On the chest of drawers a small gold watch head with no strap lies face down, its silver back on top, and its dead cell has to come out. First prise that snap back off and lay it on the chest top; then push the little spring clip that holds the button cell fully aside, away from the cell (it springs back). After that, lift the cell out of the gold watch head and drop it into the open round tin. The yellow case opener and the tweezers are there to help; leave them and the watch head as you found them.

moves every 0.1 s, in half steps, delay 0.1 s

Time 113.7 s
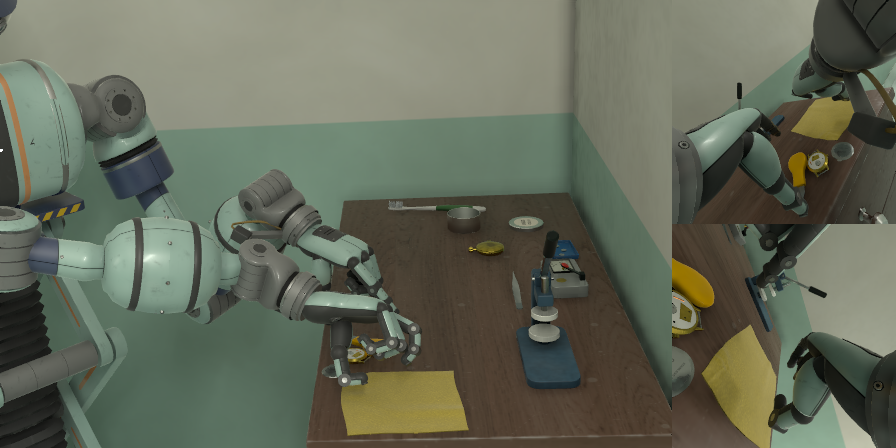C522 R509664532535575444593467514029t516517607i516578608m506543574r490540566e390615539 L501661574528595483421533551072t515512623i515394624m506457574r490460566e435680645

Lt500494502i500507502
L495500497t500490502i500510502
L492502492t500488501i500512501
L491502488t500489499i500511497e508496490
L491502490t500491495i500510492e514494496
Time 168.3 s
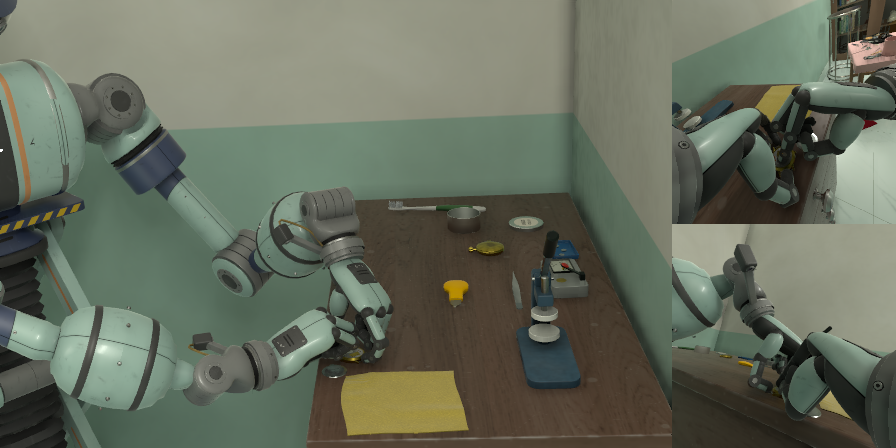C522 R495670567554557561568427507000t521545580i517548625m506544575r490540566e378629528 L498675566482597483432500573027t516481607i516424608m506455563r489457556e451671651

hold
R497500503
R496502501
R497502503e512516522
R495502503e509518520
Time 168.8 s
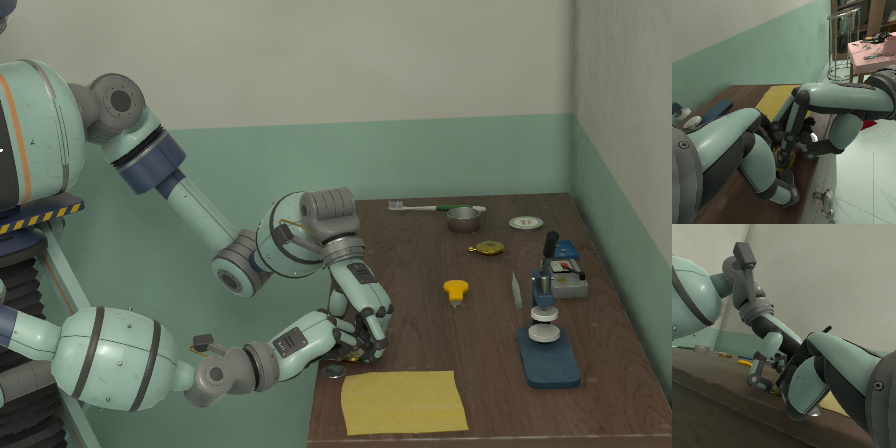C522 R495671567554557561568427507000t521545580i517548625m506544575r490540566e379629528 L498675566482597483432500573027t516482607i516424608m506455563r489457556e451671651

R495504503
R494502502
R495504503
R495504503
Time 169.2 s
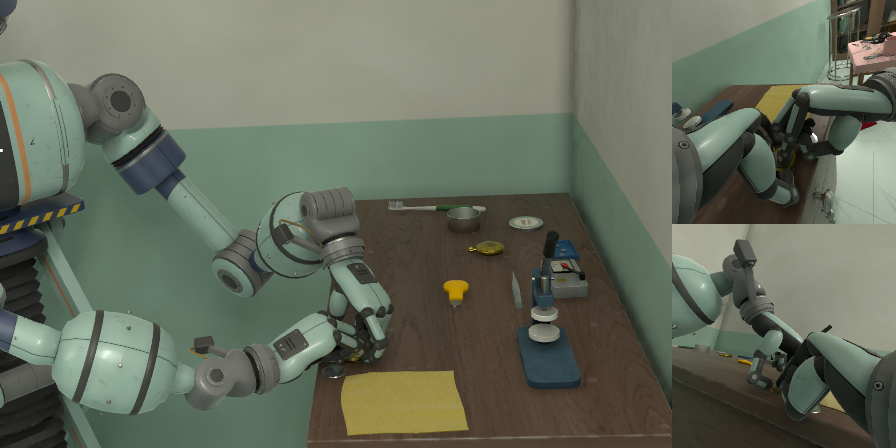C522 R495671567554557561568427507000t521545580i517548625m506544575r490540566e378631529 L498675566482597483432500573027t516482607i516424608m506455563r489457556e451671651

R495498503
hold
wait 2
Ri500498500
hold
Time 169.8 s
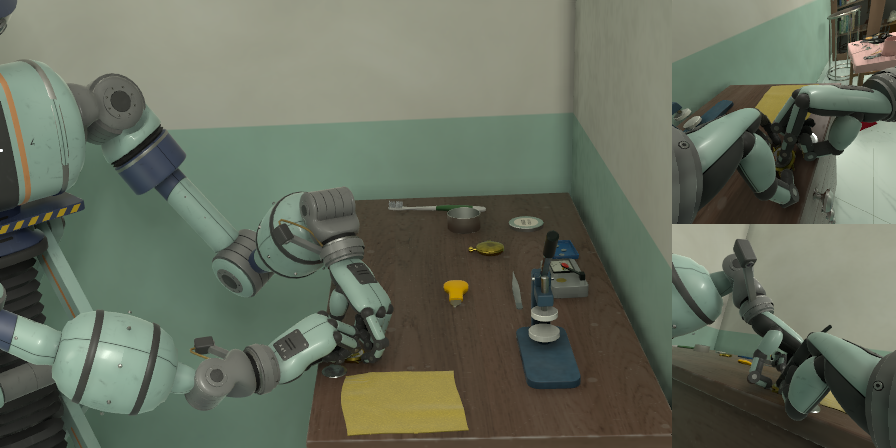C522 R495671567554557561568427507000t521545580i517549625m506544575r490540566e378631529 L498675566482597483432500573027t516481607i516424608m506455563r489457556e451671651

hold
R495500503i500498499
R493504504
R493508504i500497499
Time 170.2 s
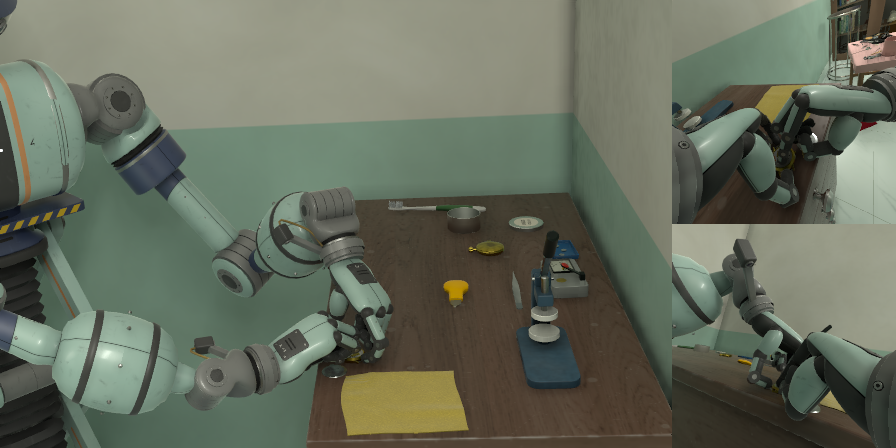C522 R495671567554557561568427507000t521545580i517548624m506544575r490540566e378631529 L498675566482597483432500573027t516482607i516424608m506455563r489457556e451671651

R494510502i500497499
R495510503
Ri501495499
hold
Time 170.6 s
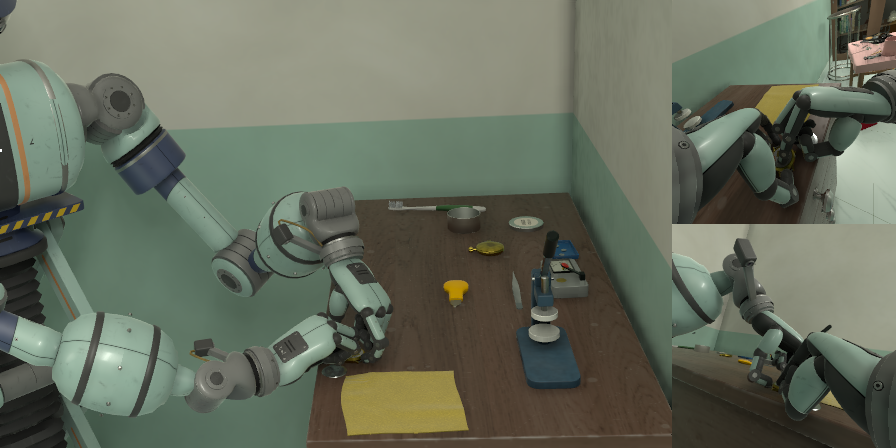C522 R495672567555557562568427507000t521545580i517549625m506544575r490540566e378632529 L498675566482597483432500573027t516481607i516424608m506455563r489457556e451671651

Ri501496499
R493510506
hold
R491508506i500495498
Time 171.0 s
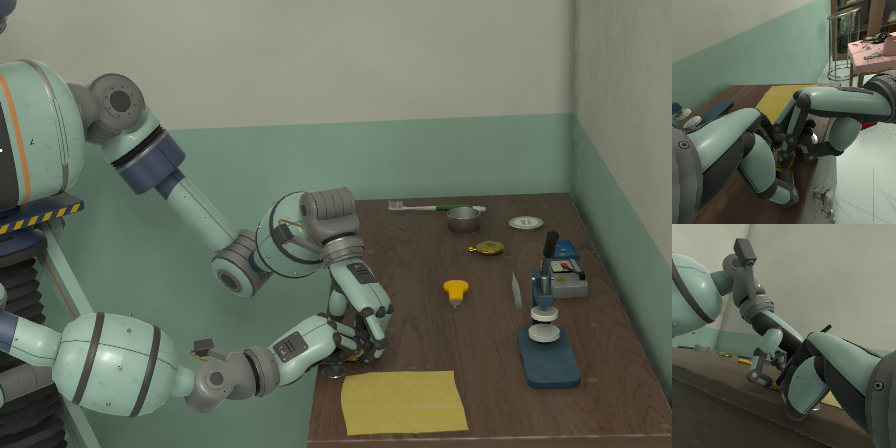C522 R495672567555557562568427507000t521545580i517550625m506544575r490540566e378632529 L498675566482597483432500573027t516481607i516424608m506455563r489457556e451671651

R494508508i500494498
R494508508i501493498 Lt502492498i502509496
R494508508i501493498
R494510508i501492497
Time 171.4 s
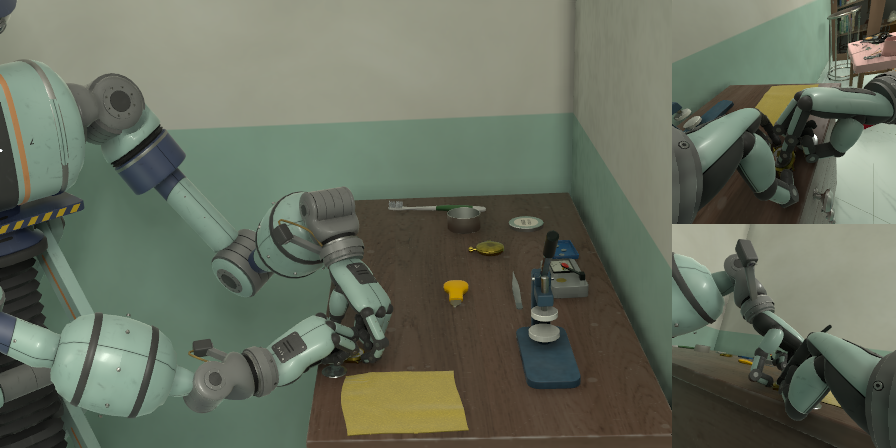C522 R495672567555557562568427507000t521545580i517551626m506544575r490540566e378632529 L498675566482597483432500573027t516481607i516424608m506455563r489457556e451671651

R492510508i501491497
hold
R494510508
Ri502491497
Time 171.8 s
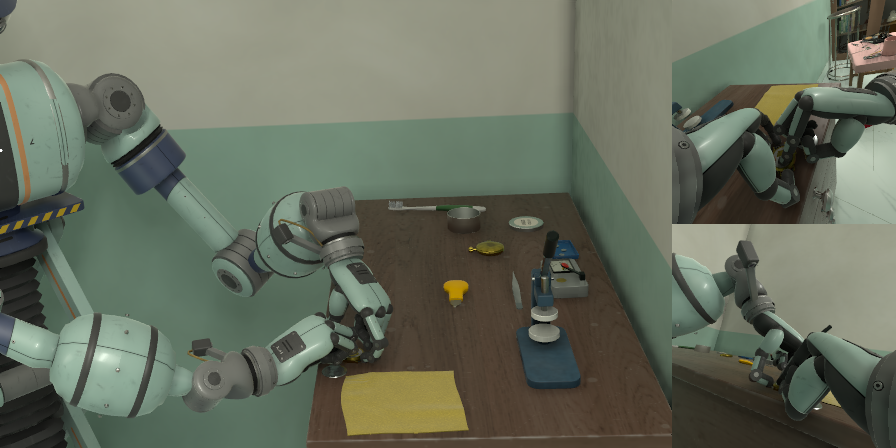C522 R495672567555557562568427507000t521545580i517550625m506544575r490540566e378632528 L498675566482597484432500573028t517482607i517425607m506455563r489457556e451671651

Ri502490496
hold
Ri501489496
R492510510i501490496
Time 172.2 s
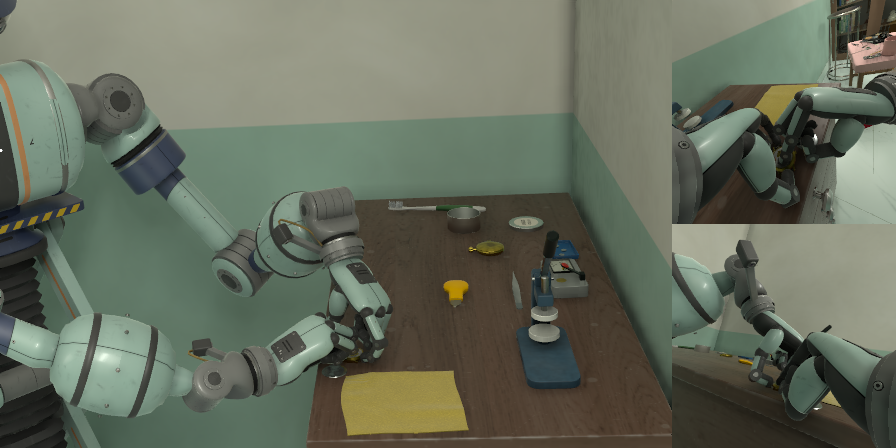C522 R495672567555557562568427507000t521545580i517550625m506544575r490540566e378632528 L498675566482597484432500573028t517482607i517425607m506455563r489457556e451671651

hold
R492510510i502490496
R492510508
R492512508i501492497 Li500508498
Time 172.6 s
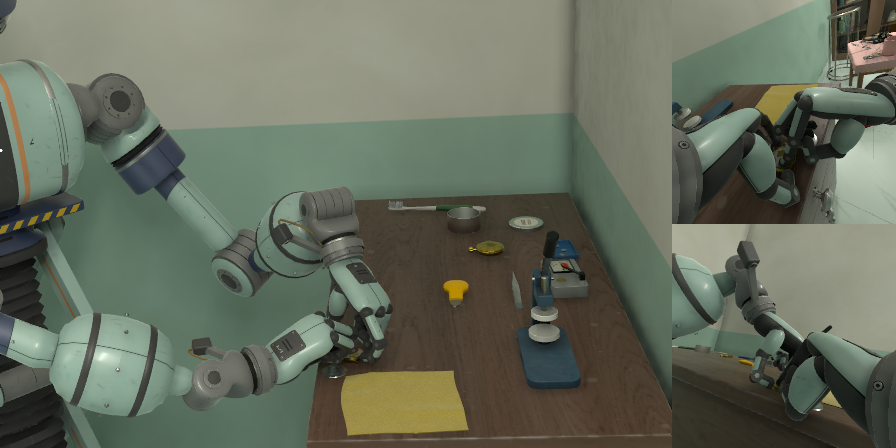C522 R494672568555556562568427507000t521544580i517548624m506544575r490540566e377632528 L498675566482597484432500573028t517482607i517425607m506455563r489457556e451671651

R491510506
R491510506
R492510508
hold
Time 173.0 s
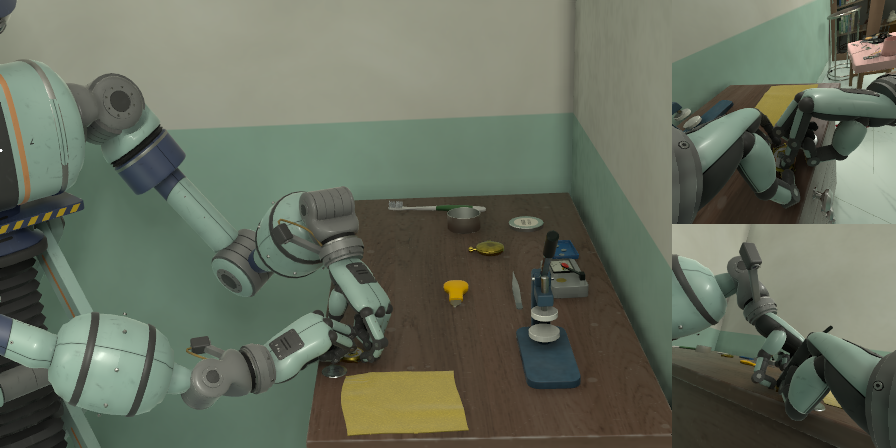C522 R494672568555557562568427507000t521544580i517548624m506544575r490540566e377632528 L498675566482597483432500573028t517482607i516425607m506455563r489457556e451671651

hold
R497500503500500500500i501493497
R495502503
R493508506499500502500i501493497
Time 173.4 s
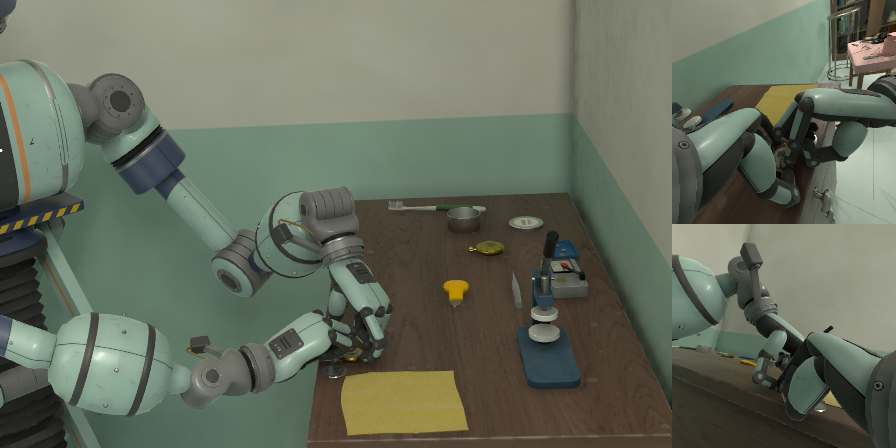C522 R494671568555556562568427507000t521544580i518546624m506544575r490540566e377632528 L498675566482597483432500573028t517482607i516425607m506455563r489457556e451671651

R491508506i501492497
R491504506i501493497
R493502506
R495498505i501495498
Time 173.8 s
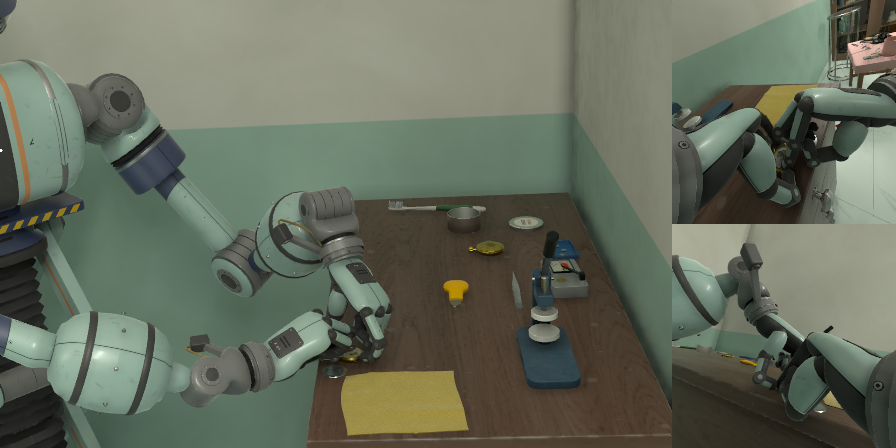C522 R494671568555557561568427507000t521544580i517546624m506544575r490540566e377632527 L498675566482597483432500573028t518482607i516425607m506455563r489457556e451671651

R495494503i501493497
R492488500i500496499
R486484495i500498499 Lt499491497
R480482489
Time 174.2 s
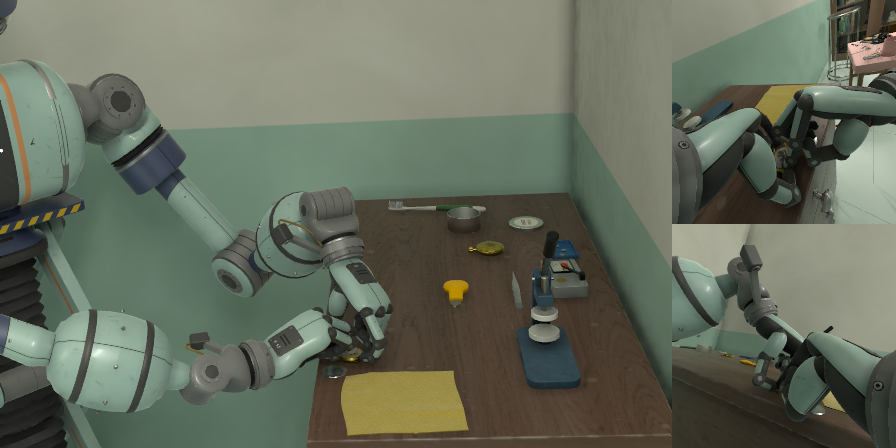C522 R494670568554558561569428507000t521544580i518544623m506544575r490540566e376631526 L498675566482597483432500573028t518482607i516425607m506455563r489457556e451671651

R475486482
R473488476i499503501
R474490478i499504502
R479494483
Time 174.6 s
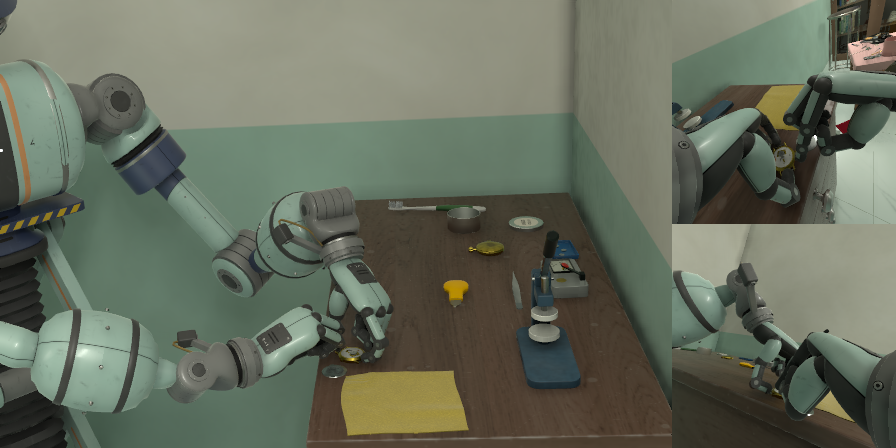C522 R489667563554558561569428507000t521544580i518544623m506544575r490540566e371629520 L498675566482597483432500573028t517482607i516424608m506455563r489457556e451671651

R486498493i500502501
Ri500501500
hold
R497498503
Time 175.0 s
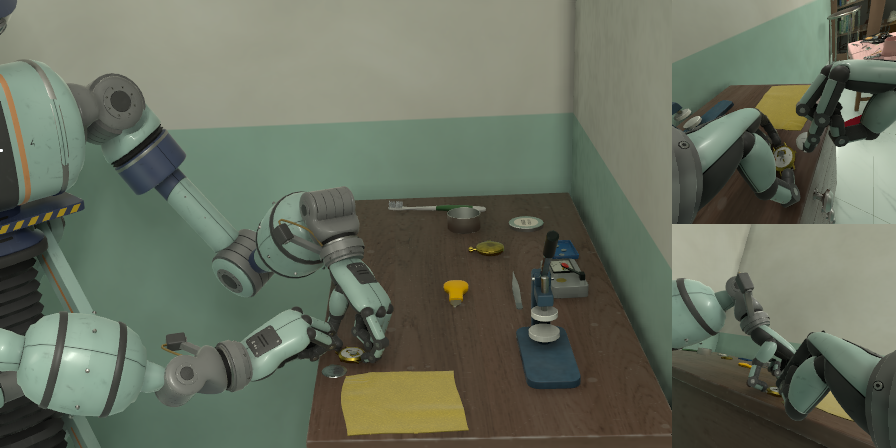C522 R487667561554558561569428507000t521544580i518546624m506544575r490540566e370628518 L498675566482597483432500573027t517482607i516424608m506455563r489457556e451671651

R499500504
R509504510
R520508520
R523510525498500501500
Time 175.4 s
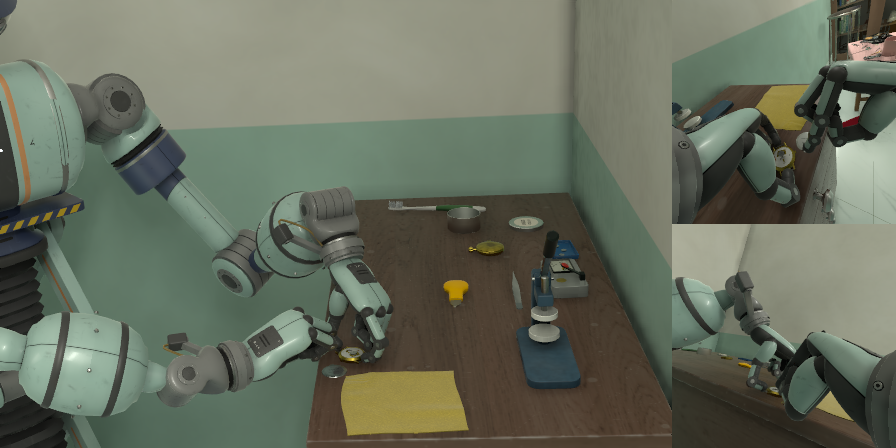C522 R488667562554557561569428507000t521544580i518546624m506544575r490540566e371629519 L498675566482597483432500573027t517482607i516424608m506455563r489457556e451671651

R521510524
R515508519
R510508516
R506510509500500500500
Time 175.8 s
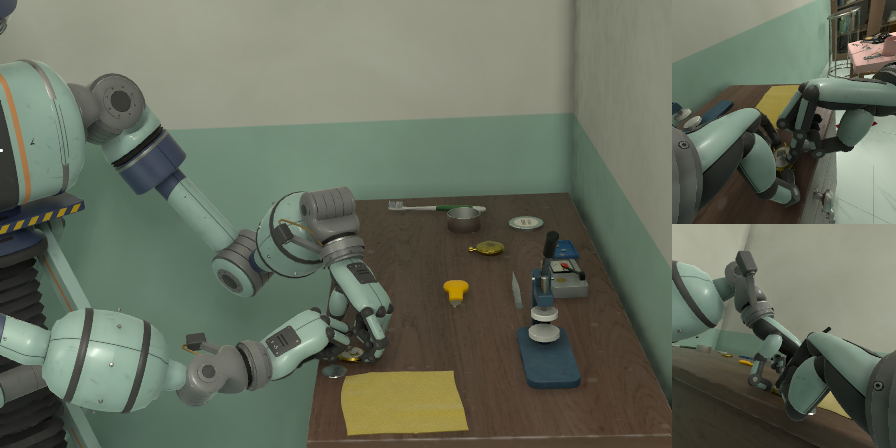C522 R494670566554558561569428508000t521544580i518546624m506544575r490540566e377630527 L498675566482597483432500573027t517482607i516424608m506455563r489457556e451671651

R502510508
R499506504
hold
hold
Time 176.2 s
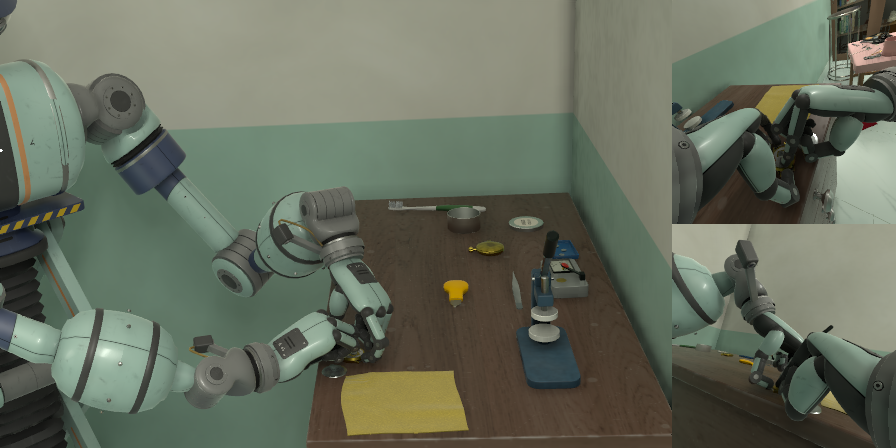C522 R495671567554558561568428508000t521544580i518546624m506544575r490540566e378630529 L498675566482597483432500573027t517481607i516424608m506455563r489457556e451671651

R495502503i499503501
R497500503
R498500501i499503501
R500500500i499503501
hold
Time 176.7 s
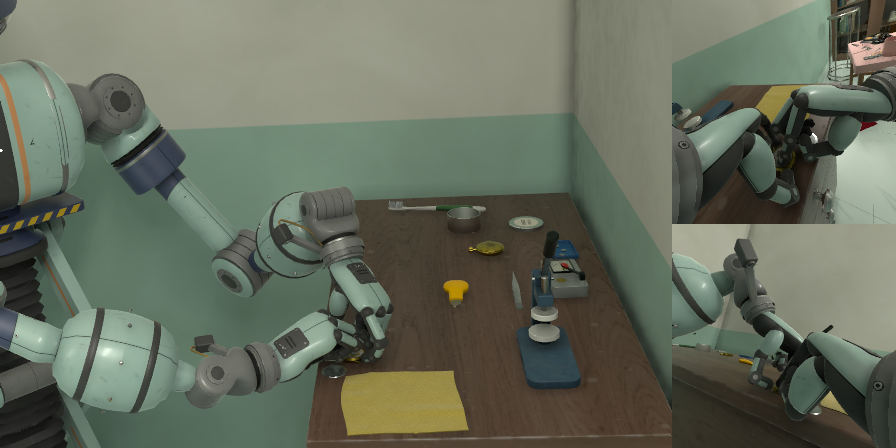C522 R495671567554558561569428508000t521544580i517548625m506544575r490540566e379630529 L498675566482597483432500573027t517481607i516424608m506455563r489457556e451671651

hold
Lt499492497i502509497
Ri500499500
hold
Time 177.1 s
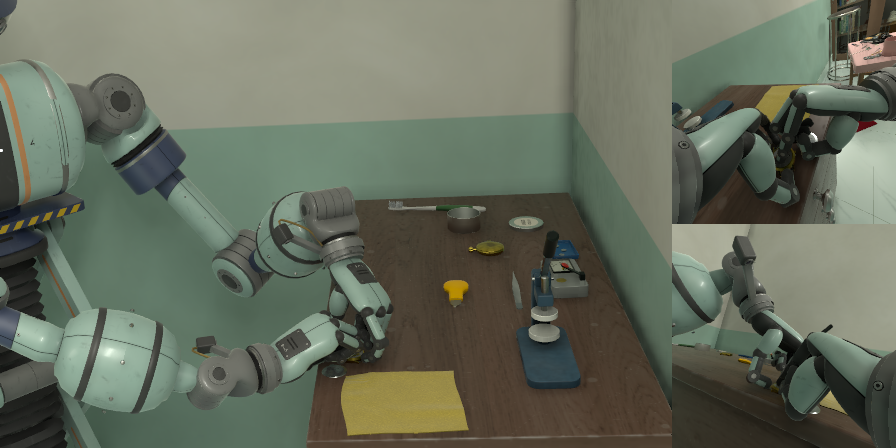C522 R496671567554558561569428508000t521544580i517550625m506544575r490540566e379630529 L498675566482597483432500573027t516481607i516424608m506455563r489457556e451671651

R495504503
R495510503i500499500
R493512504
R493516504i500498499
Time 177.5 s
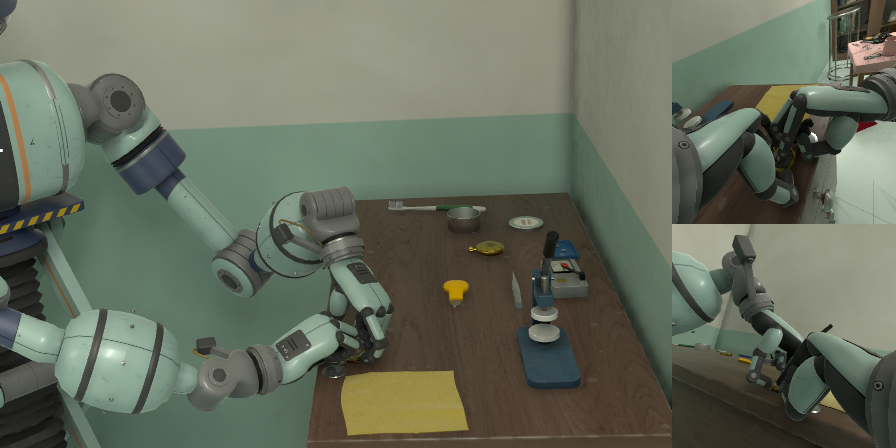C522 R496672567554558561568427508000t521544580i517550625m506544575r490540566e379631530 L498675566482597483432500573027t516481607i517424608m506455563r489457556e451671651

R495516503i500497499
R495516505
R495516505i501496499
R495518505
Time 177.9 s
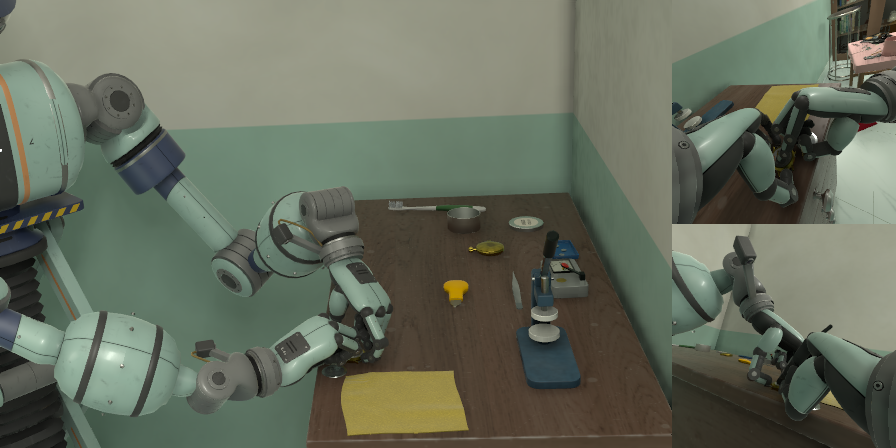C522 R496672567554557562568427508000t521544580i517551625m506544575r490540566e379631530 L498675566482597483432500573027t515481607i517424608m506455563r489457556e451671651

R494518508i501495498
Ri500493498
R495518512i500493498
R495518512
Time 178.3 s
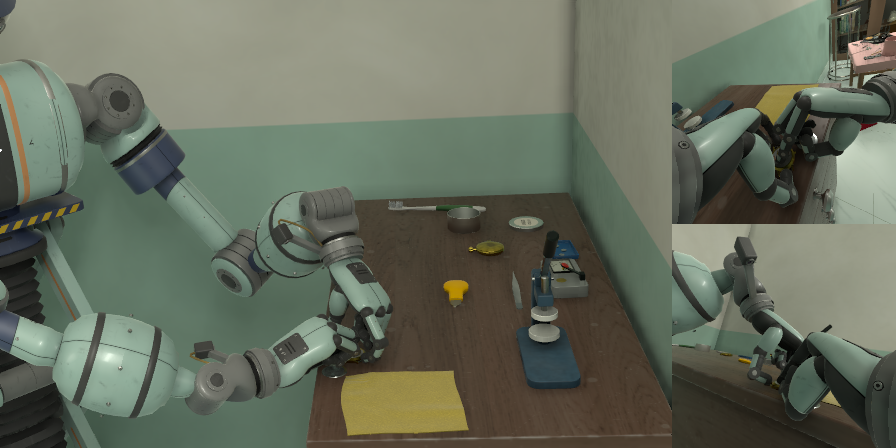C522 R495672566555557562568427508000t521544580i516553626m506544575r490540566e379632530 L498675566482597483432500573027t515481607i517424608m506455563r489457556e451671651

R495518512i501491497 Lt502492498i501509497
R493518512i502490497
Ri502489496
R491518515
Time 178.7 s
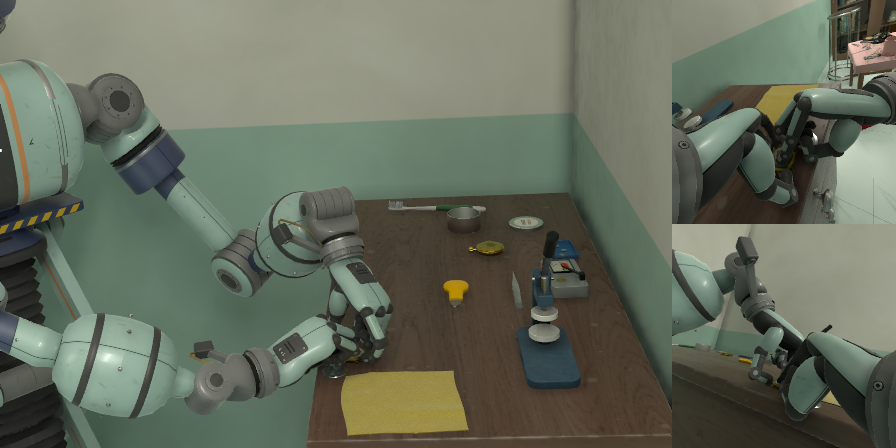C522 R495673567555557561568427508000t521544580i516553626m506544575r490540566e378632530 L498675566482597483432500573027t515481607i517424608m506455563r489457556e451671651

Ri502487496
R492520517i502484494
hold
Ri503482494
